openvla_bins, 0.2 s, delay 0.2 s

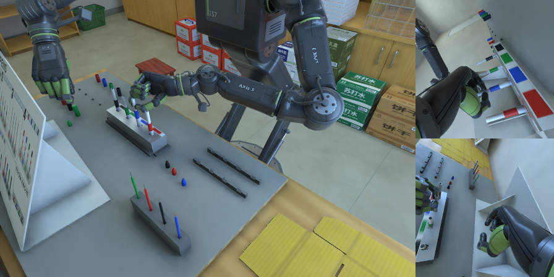R -346 -101 700, 4 75 66, 32 62 -72, 9, tips 18 30 106, 18 65 107, 6 43 74, -10 40 66, -22 39 60. L -206 -85 741, -72 62 -32, 68 54 -50, 0, tips 17 -36 106, 19 -53 108, 7 -45 63, -10 -43 56, -22 -42 51. Base. Camera 1361, -3 -75 -66

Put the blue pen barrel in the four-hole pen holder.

128 128 128 128 128 128 25 128 128 128 128 128 128 128 128 128 128 128 128 128 128 128 128 131 131 128 128 128 1 128 128 128 128 128 128 128 128 128 128 128 128 128 128 128 128 128 128
